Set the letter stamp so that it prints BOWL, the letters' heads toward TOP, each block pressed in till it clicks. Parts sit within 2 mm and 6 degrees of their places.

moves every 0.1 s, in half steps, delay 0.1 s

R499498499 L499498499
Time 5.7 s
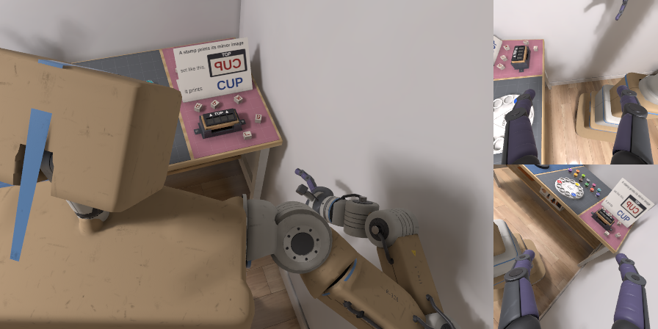C557 R537708362448564556552473581126t500426646i500574647e583664270 L422702385579561503514487402126t500575646i500426647e331666343

B501501498
B502502492
B504504484
B507506476
B509508468
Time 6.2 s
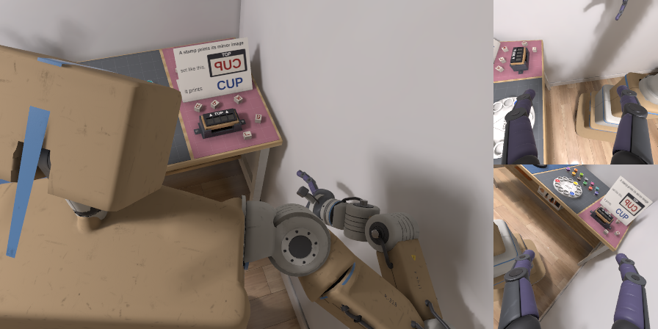C557 R538708361450564558555473579126t500426646i500574647e582664268 L424702387579562501511487401126t500575646i500426647e332666347

L499498499 B511510460
B513512453
B515514446
B517515441
B519516435
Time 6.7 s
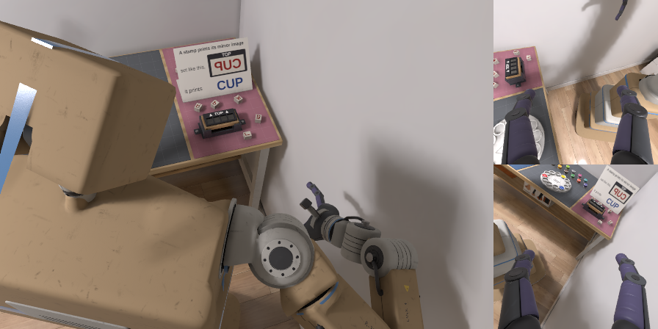C557 R542708352462564566570473566126t500426646i500574647e566664252 L435702400577562485491487401126t500575646i500426647e337666380

B520517430
B521517428
B522518424
B523520420
B524520418
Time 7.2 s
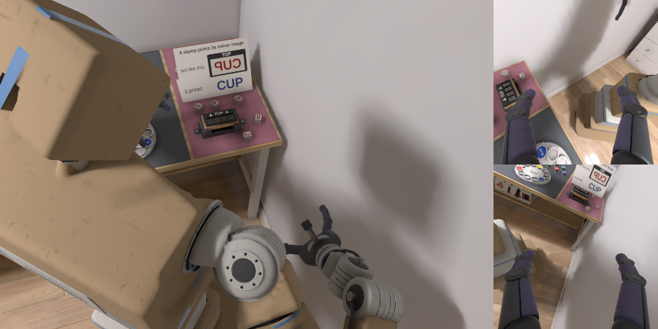C557 R544708340480564574584473547126t500426646i500574647e545664238 L453702414571562466467487407126t500575646i500426647e351666414

B524520418
B523520418
B523519418
B524519419
B523519423
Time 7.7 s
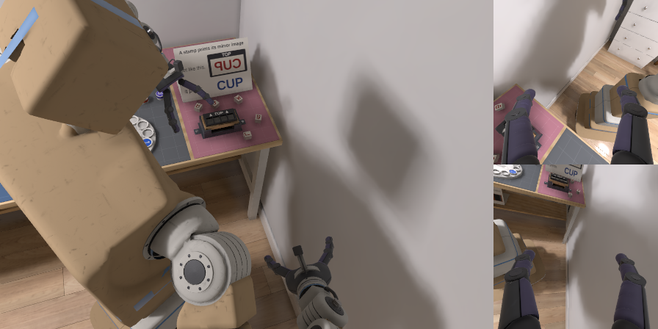C557 R543708325504564576594473519126t500426646i500574647e512664228 L479702423557561446439487421126t500575646i500426647e382666455

R499498499 B522519425
B520517430
B518516435
B517515440
B515513447
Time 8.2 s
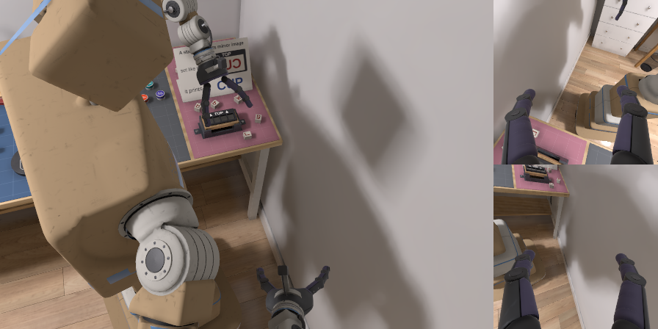C557 R538708313524565573596473493126t500426646i500574647e481664228 L502702425541561432421487441126t500575646i500426647e419666482

B514512452
B512510458
B509508466
B507507474
B505505483
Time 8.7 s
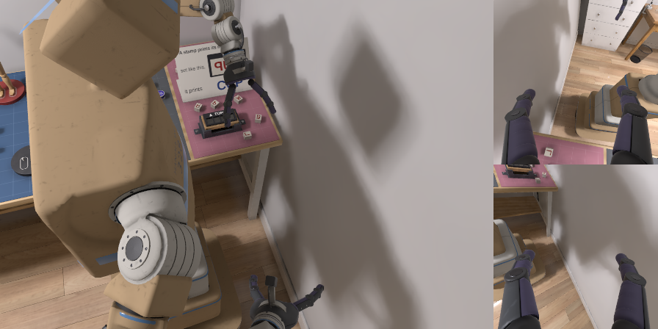C557 R533708306535565568593473477126t500426646i500574647e462664232 L517702422529561427412487454126t500575646i500426647e445666493

B503502490
hold
hold
hold
hold
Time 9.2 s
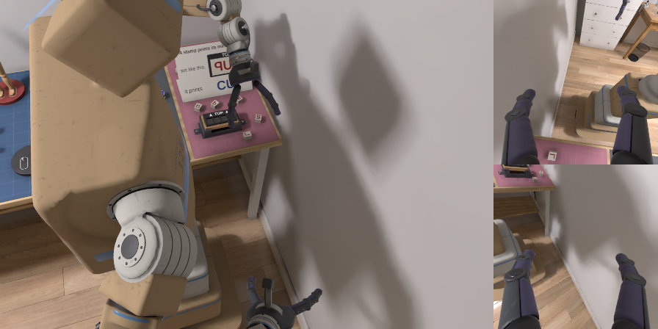C557 R533708305537564567593473475126t500426646i500574647e459664233 L519702422527562426411487456126t500575646i500426647e451666495

hold
L498510513503484500500t500489500i500511500
L500524524503468500500t500488500i500512500
L498532531504464499500t500489500i500511500
L500538538506464500500t500493500i500511500
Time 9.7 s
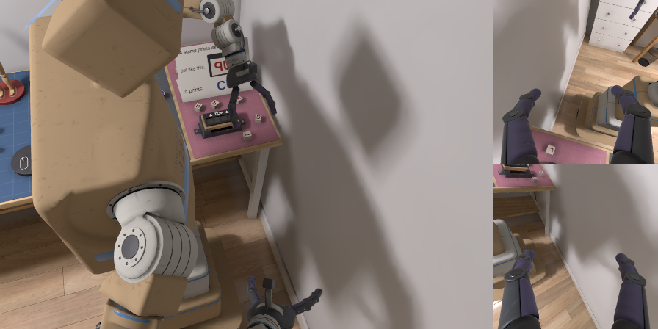C557 R533708305537564567593473475126t500426646i500574647e459664233 L519705425538563432419488443110t500564646i500437647e446666496

L505550550507464502500t500494500i500511500
L508560560510464502500t500495500i500511500
L508564563510466502500t500494500i500511500
L508562560508466503500t500493500i500511500
L506554551508464503500t500492500i500511500
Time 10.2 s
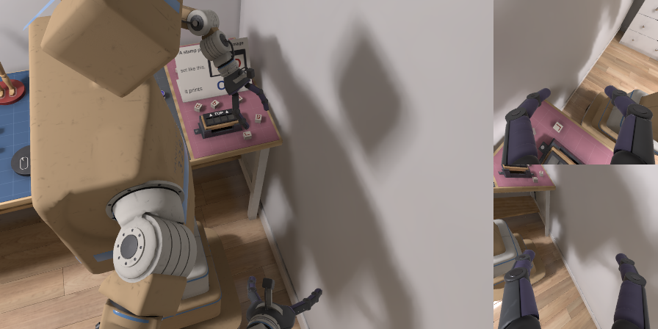C557 R533708305537565567593473475126t500426646i500574647e459664233 L522721441556568453442492419084t500554647i500453647e434668496

L504542540508464503500t500492500i500512500
L503534533506464503500t500492500i500512500
L503526524504464502500t500492500i500512500
L502524520503462503500t500493500i500505500
L502520517503462503500t500489500i500506500
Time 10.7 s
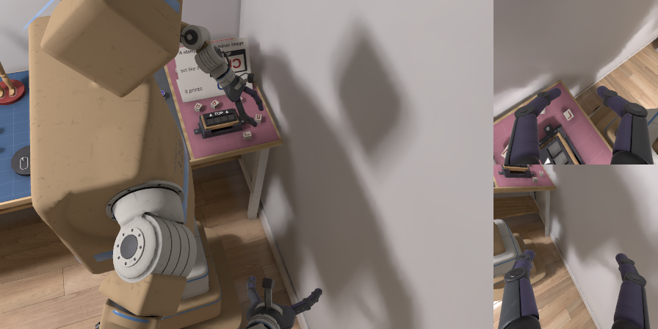C557 R533708305537565567593473475126t500426646i500574647e459664233 L524732451565572477472494404054t500541647i500470647e428673493

L502520517503462503500t500488500
L501518516503462503500t500495499i500502499
L501518516501462501500t500490497i500518495
L502516514503462500500t500496500i500501500
L502516514503462500500t500488498i500514496e506534468
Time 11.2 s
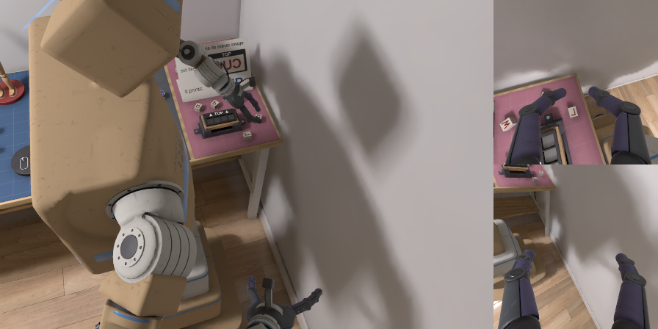C557 R533708305537565567593473475126t500426646i500574647e459664233 L525738457567574502508495400029t500526645i500481645e427681487

L502514514501464501500t500500501i500493502
L504512513501464501500
L504514513500462503500
L502514514501462504500
L502514514503462503500
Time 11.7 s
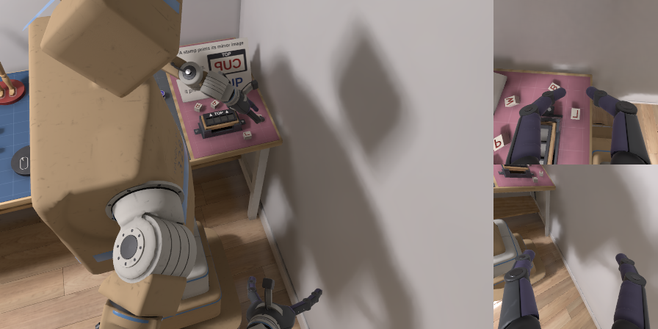C557 R533708305537565567593473475126t500426646i500574647e459664233 L526743461560576525542496409032t500525646i500476647e430690478

L505514514501462501500
L505514517500462500500
L505514517500462500500
L505514517500462503500
L505516517500462503500
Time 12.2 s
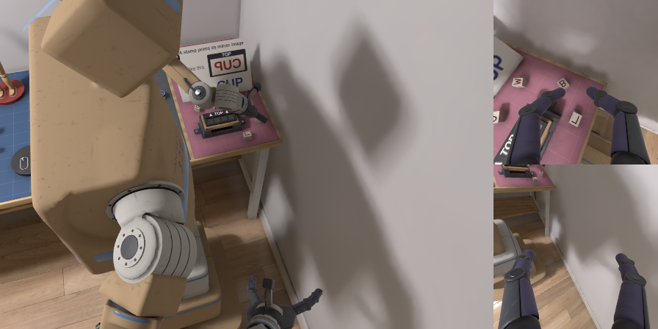C557 R533708305537565567593473475126t500426646i500574647e459664233 L527748465547577544571498429033t500525646i500475647e445691475

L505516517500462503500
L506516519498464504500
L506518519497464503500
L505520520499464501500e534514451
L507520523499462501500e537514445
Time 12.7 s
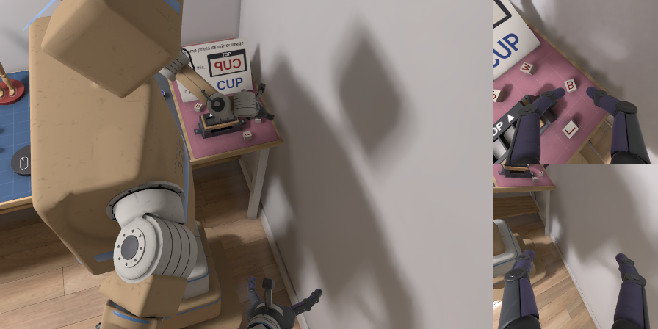C557 R533708305537565567593473475126t500426646i500574647e459664233 L529754471526579556591499459033t500525646i500475647e456694466

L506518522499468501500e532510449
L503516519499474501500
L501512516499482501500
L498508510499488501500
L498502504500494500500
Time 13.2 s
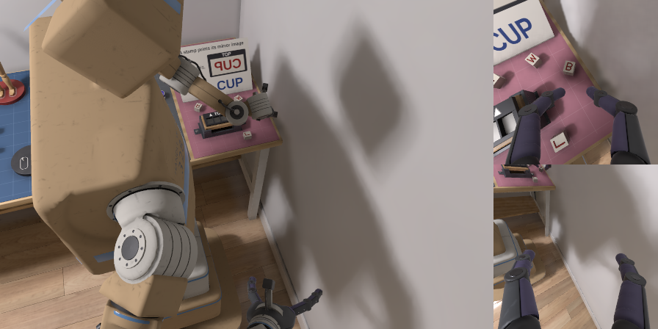C557 R533708305537565567593473475126t500426646i500574647e459664233 L530758475510580559598500482033t500525646i500475647e464696454

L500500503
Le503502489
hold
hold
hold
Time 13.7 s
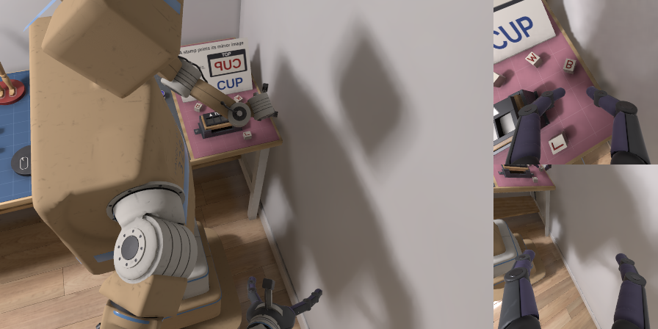C557 R533708305537564567593473475126t500426646i500574647e459664233 L530759476509580560599500484033t500525646i500475647e465696452

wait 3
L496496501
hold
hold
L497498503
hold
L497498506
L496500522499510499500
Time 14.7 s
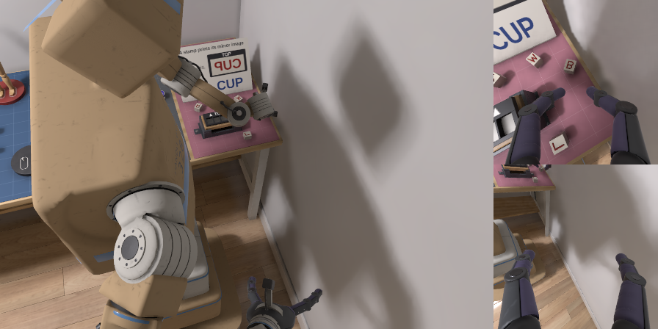C557 R533708305537564567593473475126t500426646i500574647e459664233 L530759476510580560599500484033t500525646i500475647e465696452

L494502541499520499500
L493502552500526500500
L495502554500526500500
L495502545499522499500
L495500537500518497500
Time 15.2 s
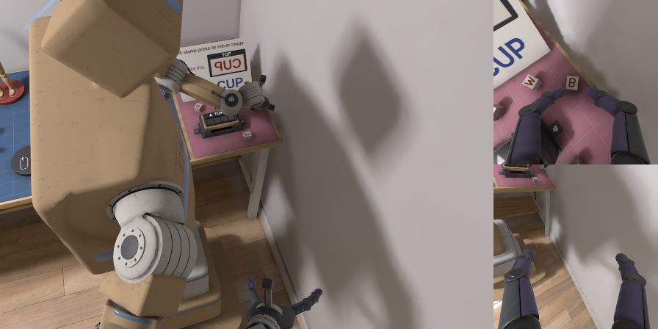C557 R533708305537564567593473475126t500426646i500574647e459664233 L530760488520580556594500465033t500525646i500475647e456699457

L497500524501512499500
L496500517500508500500
hold
L498498504
hold
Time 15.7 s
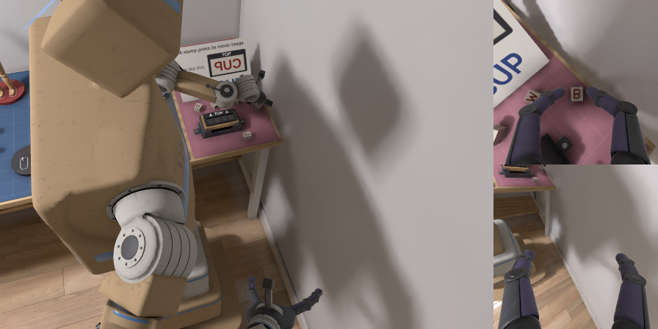C557 R533708305537564567593473475126t500426646i500574647e459664233 L529760492525580554590500457033t500525646i500475647e450700458

hold
hold
L499508499501502499500
L499520499501504499500
L497522500
L497516500
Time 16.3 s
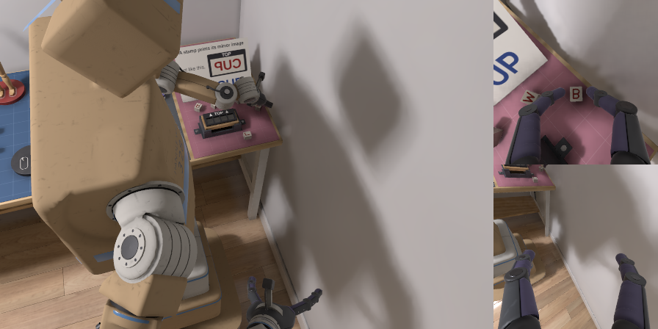C557 R533708305537564567593473475126t500426646i500574647e459664233 L530763492527580554590500456033t500525646i500475647e450700457

L499510499
L499506501t500495500i500505500
L499504501
L499502501t500495500i500505500
Lt500495500i500505500
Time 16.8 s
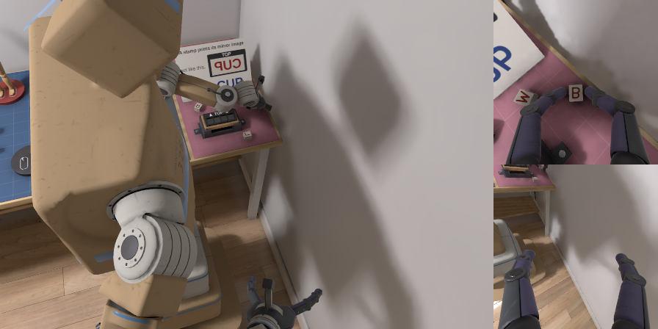C557 R533708305537564567593473475126t500426646i500574647e459664233 L530766492527580554590500456026t500521646i500479647e451700456

Lt500495500i500505500
Lt500495500i500505500
Lt500495498i500510496
L496496501t500483492i500527487
L496484501500504500500t500473485i500540475
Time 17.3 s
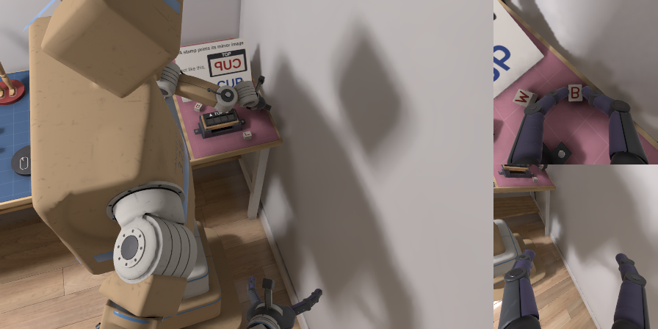C557 R533708305537564567593473475126t500426646i500574647e459664233 L530766492527580554590500456018t500517646i500483647e451700456

L494470500500508500500t500471483i500542473
L487468495501518499500t500470483i500542472
L483472491503530497500t500471484e443498527
L481476491506536495500i500543472
L481480491507536493500
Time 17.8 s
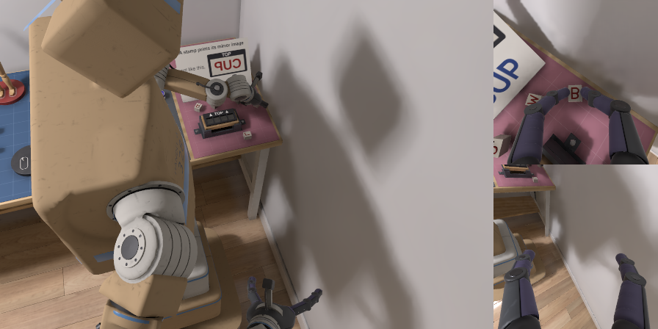C557 R533708305537564567593473475126t500426646i500574647e459664233 L528759491537578550581500441015t500515645i500484646e442700460

L482486492509534492500
L483488491509534489500
L482488492509534486500
L482488492509534486500e447476531
L482488492508534488500
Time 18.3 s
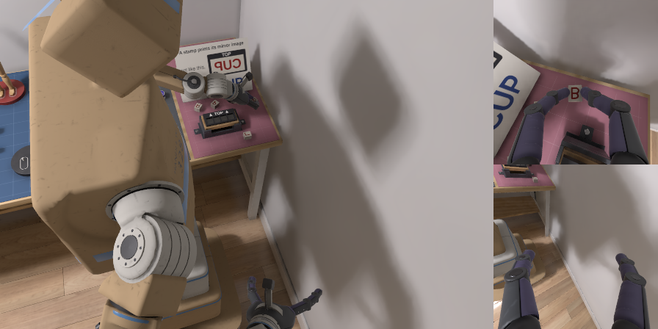C557 R533708305537564567593473475126t500426646i500574647e459664233 L524756488559570541558500418015t500515645i500484646e425698466

L482490492506536489500
L482490492505536487500
L482490492505534487500
L483490494502534490500
L483490494500536492500
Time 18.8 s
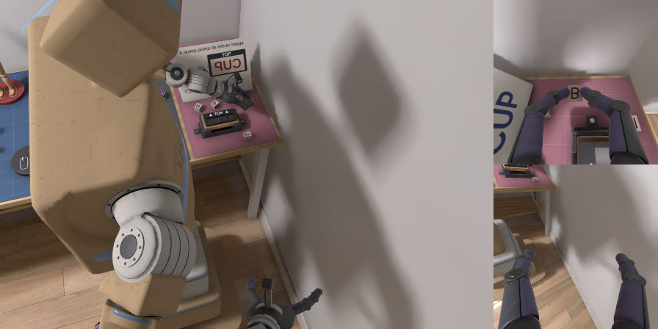C557 R533708305537564567593473475126t500426646i500574647e459664233 L519753484578560520525500403015t500515645i500484646e413687477

L483490494500536494500
L485488495502538496500
L485490495500538497500
L485490492499536501500
L486488491500536506500
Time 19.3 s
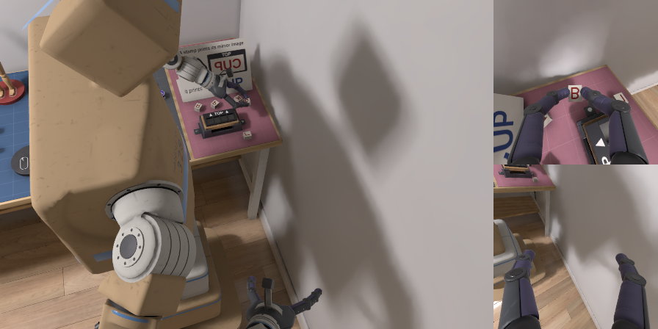C557 R533708305537564567593473475126t500426646i500574647e459664233 L515751482582557495494500400015t500515645i500484646e412679484

L486488494501536507500
L486488494502536509500
L488490492504536510500
L489490491504536510500
L489488491504534510500
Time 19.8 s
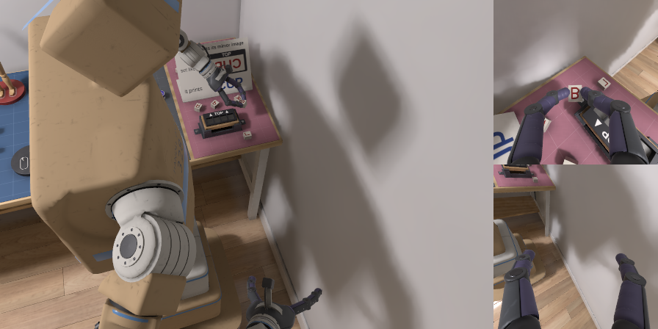C557 R533708305537565567593473475126t500426646i500574647e459664233 L512749479571564470461500408015t500515645i500484646e416671492

L489488491505534512500
L488490492508536512500
L489492491508536512500
L489492488508536512500
L489492488508534509500
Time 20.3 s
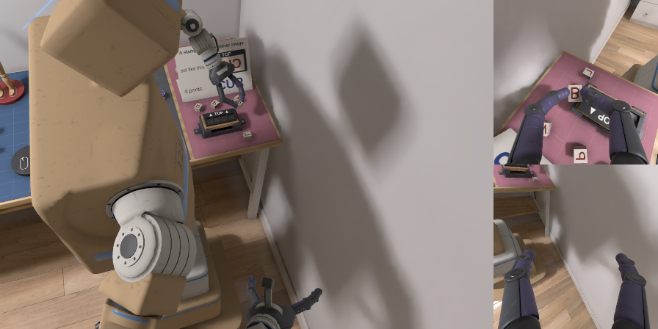C557 R533708305537565567593473475126t500426646i500574647e459664233 L508747476549573453431500428015t500515645i500484646e428666497

L489492488510536508500
L488494487508536506500
L488496489507536505500
L489500488504536504500
L489502488504534504500
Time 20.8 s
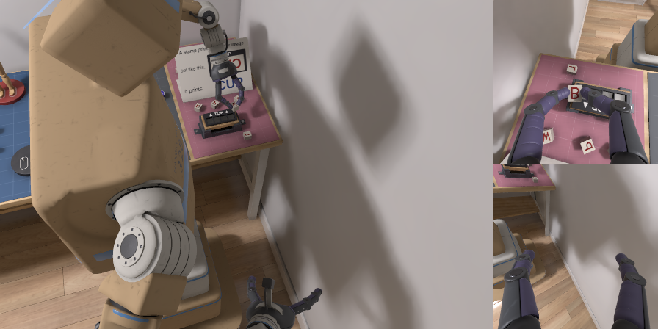C557 R533708305537565567593473475126t500426646i500574647e459664233 L505747473528579445411500455015t500515645i500484646e440665497

L491506490503528503500
L490508492501520501500
L493510495500512500500
L496514496500508500500
L499510499
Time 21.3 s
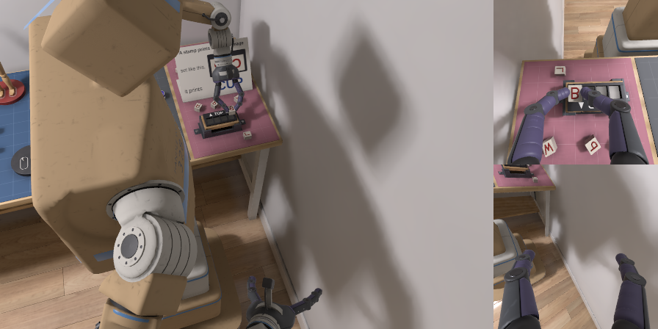C557 R533708305537565567593473475126t500426646i500574647e459664233 L503749472518579442404500470015t500515645i500484646e446666496

L499502499
L497498500503500500500
hold
L497498500500500500500
hold
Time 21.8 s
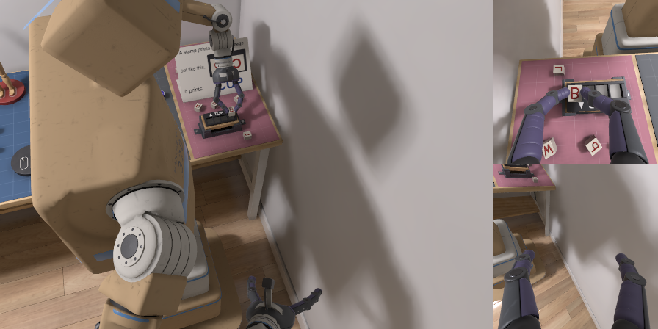C557 R533708305537565567593473475126t500426646i500574647e459664233 L503750472517580442404500471015t500515645i500484646e448667495

hold
L499500496500498500500
L500502492500496500500
L499502493500496500500
L497500497
